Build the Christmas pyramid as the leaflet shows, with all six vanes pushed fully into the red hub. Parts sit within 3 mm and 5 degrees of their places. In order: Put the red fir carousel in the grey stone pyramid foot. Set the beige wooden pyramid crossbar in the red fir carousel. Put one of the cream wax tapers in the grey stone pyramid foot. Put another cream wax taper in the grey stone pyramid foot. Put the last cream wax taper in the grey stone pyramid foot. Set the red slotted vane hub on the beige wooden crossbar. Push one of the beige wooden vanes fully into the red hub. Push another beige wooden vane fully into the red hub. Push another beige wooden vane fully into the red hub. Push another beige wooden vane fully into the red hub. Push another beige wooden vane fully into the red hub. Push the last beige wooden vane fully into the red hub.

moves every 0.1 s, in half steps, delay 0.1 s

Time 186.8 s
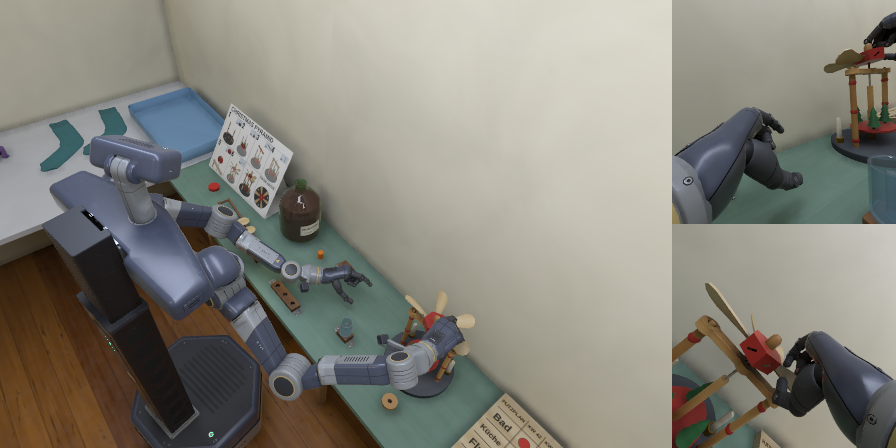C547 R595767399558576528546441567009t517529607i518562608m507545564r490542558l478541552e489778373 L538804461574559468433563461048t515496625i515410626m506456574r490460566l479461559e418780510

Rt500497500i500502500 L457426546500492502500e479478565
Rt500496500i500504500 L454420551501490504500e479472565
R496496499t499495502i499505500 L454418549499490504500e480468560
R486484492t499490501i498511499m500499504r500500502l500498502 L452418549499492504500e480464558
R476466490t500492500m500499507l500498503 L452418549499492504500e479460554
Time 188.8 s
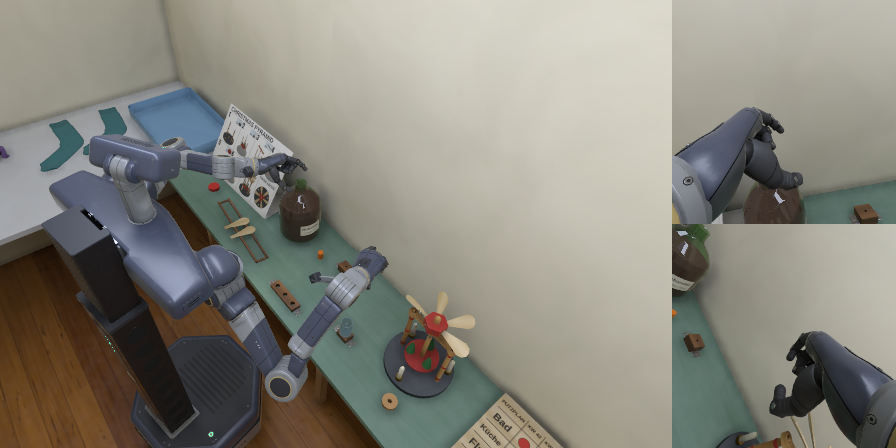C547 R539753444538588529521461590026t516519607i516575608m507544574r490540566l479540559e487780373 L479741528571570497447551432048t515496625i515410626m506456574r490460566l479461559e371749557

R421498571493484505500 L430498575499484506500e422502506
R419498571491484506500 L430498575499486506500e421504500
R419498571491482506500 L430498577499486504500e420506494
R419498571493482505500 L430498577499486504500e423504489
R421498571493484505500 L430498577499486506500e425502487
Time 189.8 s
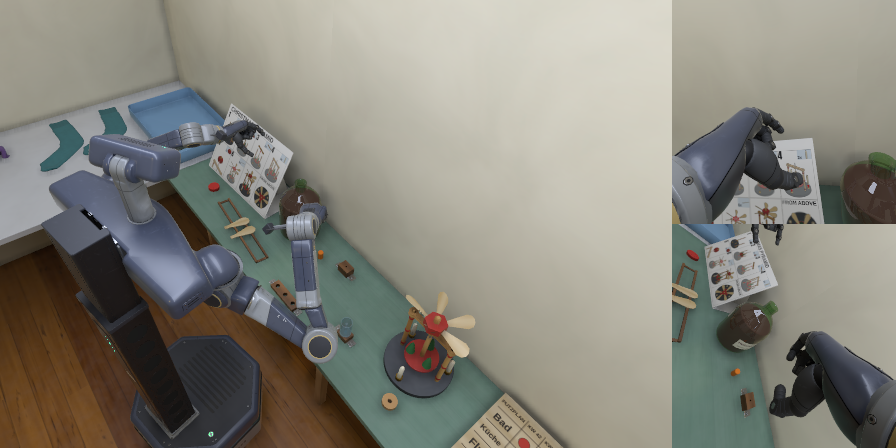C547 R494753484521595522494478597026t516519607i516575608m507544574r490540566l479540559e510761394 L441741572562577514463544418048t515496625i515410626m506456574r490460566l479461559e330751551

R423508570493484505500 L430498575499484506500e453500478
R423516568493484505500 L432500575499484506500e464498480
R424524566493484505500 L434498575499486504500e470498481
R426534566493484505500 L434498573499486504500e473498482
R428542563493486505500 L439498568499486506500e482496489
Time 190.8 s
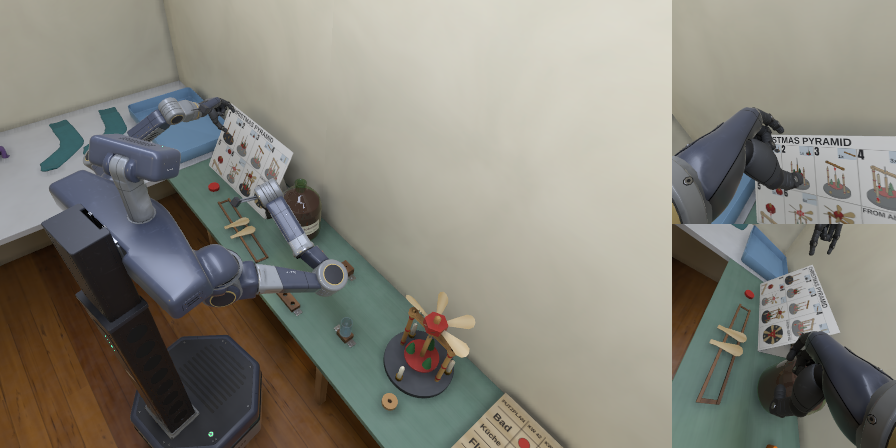C547 R455775520507599511468492594026t516519607i516575608m507544574r490540566l479540559e510758438 L415741601552582524476541412048t515496625i515410626m506456574r490460566l479461559e317751544

R442568553495488505500e469528556
R440566553494488503500e469522554
R440566553496488503500e465524553
R442568553497488505500e460526552
R442568553495488505500e458524550
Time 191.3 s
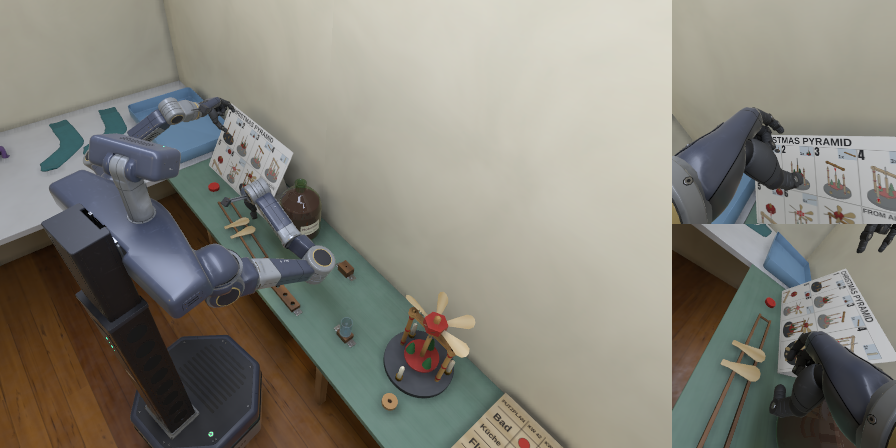C547 R438794535503600506457496590026t516519607i516575608m507544574r490540566l479540559e500764454 L415742601552582524476541412048t515496625i515410626m506456574r490460566l479461559e317751544

R442566553495488505500e452522551
R446566550497488505500e451522545
R461566535496490503500
R479562518
R493550505
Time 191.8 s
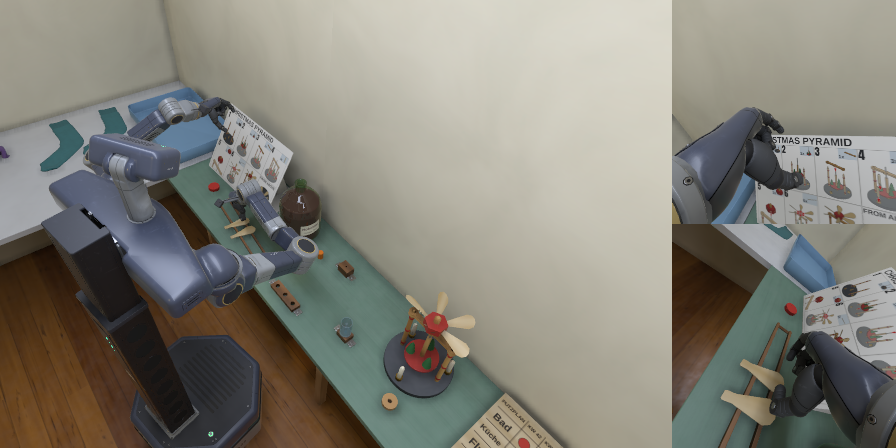C547 R425813547500600500449500586026t516519607i516575608m507544574r490540566l479540559e489770464 L415741601552582524476541412048t515496625i515410626m506456574r490460566l479461559e317751544

R500534500502500502500
R502516498
hold
hold
hold
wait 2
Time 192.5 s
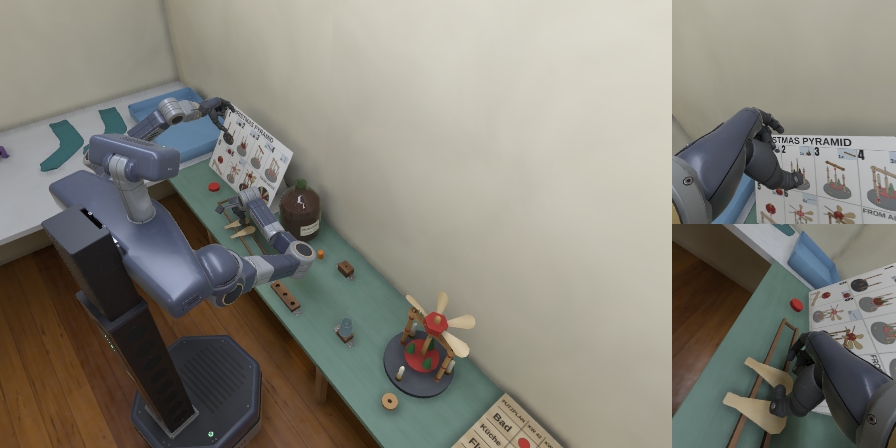C547 R425818547499600501449499586026t516519607i516575608m507544574r490540566l479540559e488773463 L415741601552582524476541412048t515496625i515410626m506456574r490460566l479461559e317751544

R503500495 L503498495
hold
hold
L501498496
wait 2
R500508498
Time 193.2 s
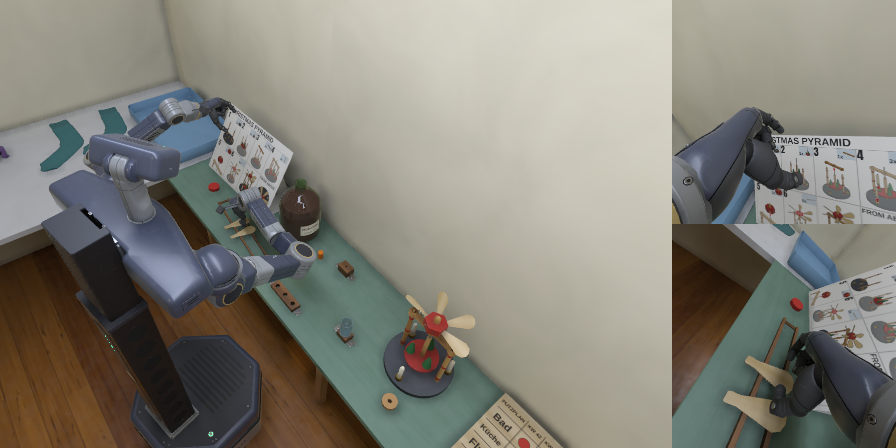C547 R425818547499600501449499586026t516519607i516575608m507544574r490540566l479540559e488773463 L416741601552582524476541412048t515496625i515410626m506456574r490460566l479461559e318751544

R500520498
R500526498
R500526498
R499522496e498504500
R499518496
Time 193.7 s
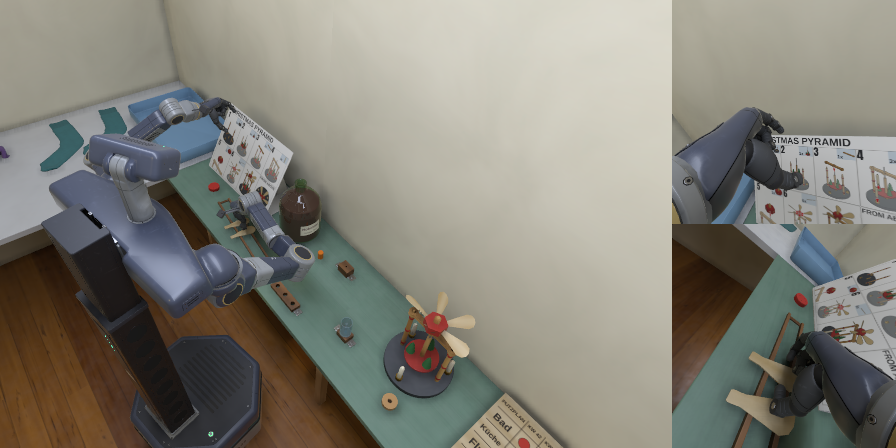C547 R425824547499600501449499586026t516519607i516575608m507544574r490540566l479540559e487775462 L416741601552582524476541412048t515496625i515410626m506456574r490460566l479461559e318751544

R500510498
hold
hold
Rt501502500i501497500
Rt501504500i501495500
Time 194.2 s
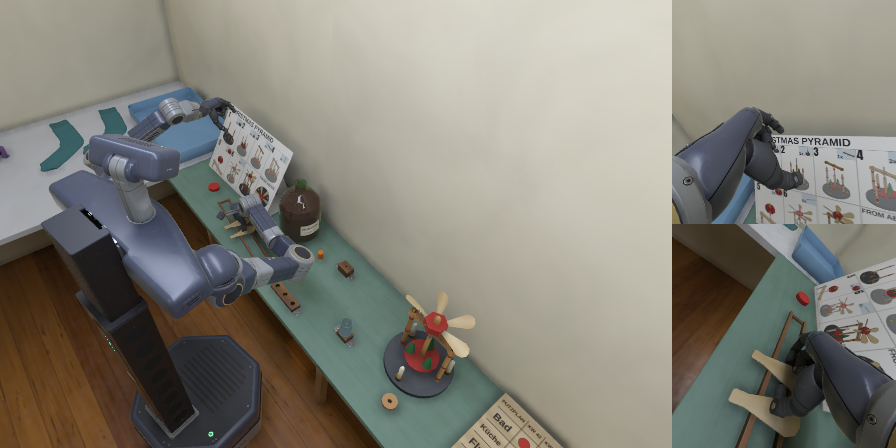C547 R425825547499600501449499586026t516519606i516575608m507544574r490540566l479540559e487775462 L416741601552582524476541412048t515496625i515410626m506456574r490460566l479461559e318751544

Ri501495500
Ri500495500
Ri500495500
Rt500502500i500495500
Rt501504500i501495500
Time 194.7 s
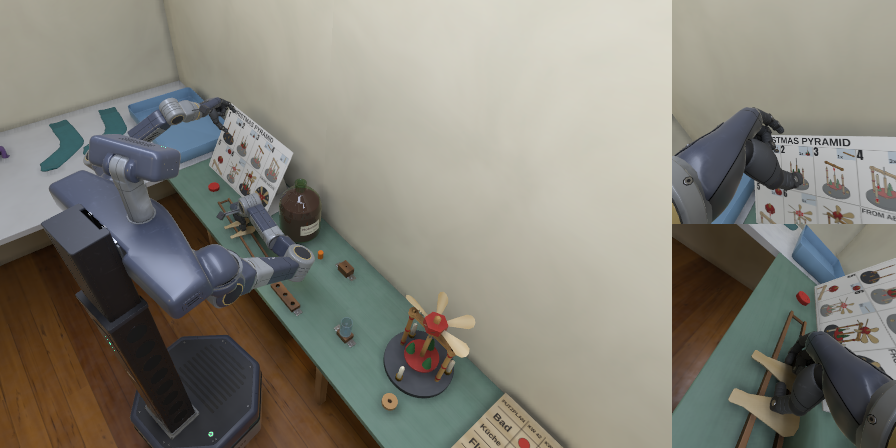C547 R425825547499600501449499586018t517523606i517566608m507544574r490540566l479540559e487775462 L416741601552582524476541412048t515496625i515410626m506456574r490460566l479461559e318751544

Ri501495500
Rt500501500i500499499
Rt500503499i501496498m500500499r500500498l500500499
Rm500500497r500500497l500500497
Rt500504499i501494498
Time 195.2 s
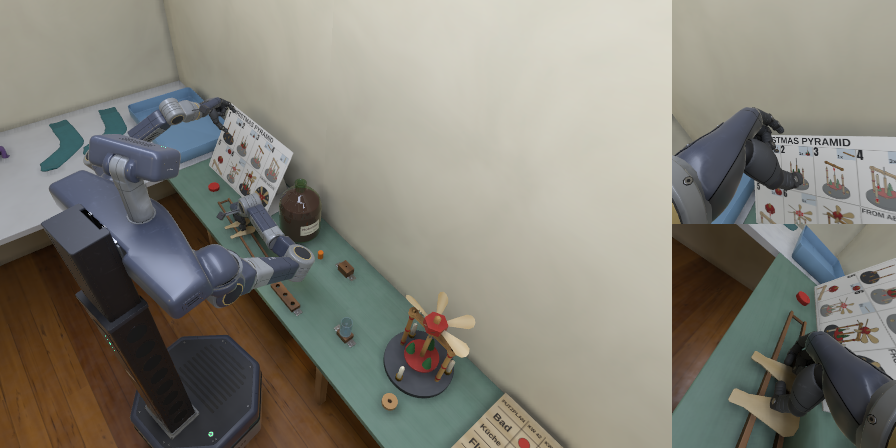C547 R425825547499600501449499586016t517524607i518566608m507544573r490540565l479540558e487775462 L416741601552582524476541412048t515496625i515410626m506456574r490460566l479461559e318751544

Rm500500497r500500497
R502494498m500500497r500500497l500501498
R502484498
R500474498m500500497r499500497l500501498
R500472498
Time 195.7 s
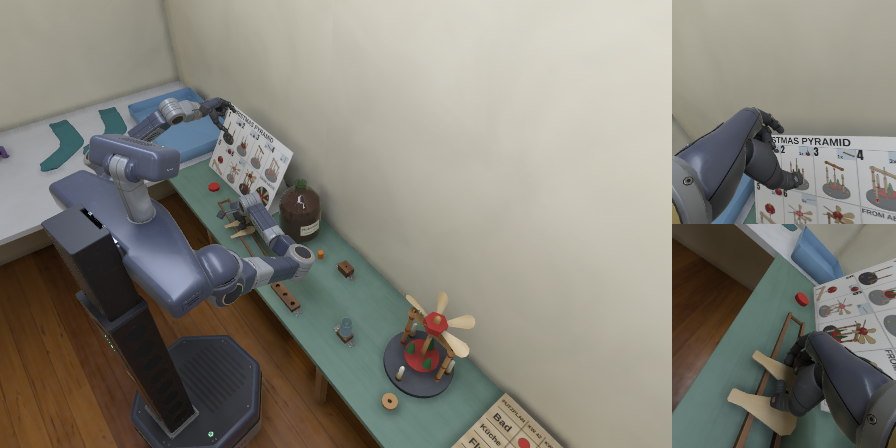C547 R425823547499600501449499586015t518525607i518566609m507544568r490540561l479541555e488775462 L416741601552582524476541412048t515496625i515410626m506456574r490460566l479461559e318751544

R500476498m500500497r500501497l500501498
R500482498
R500488498
Rm500501499r500501499
hold
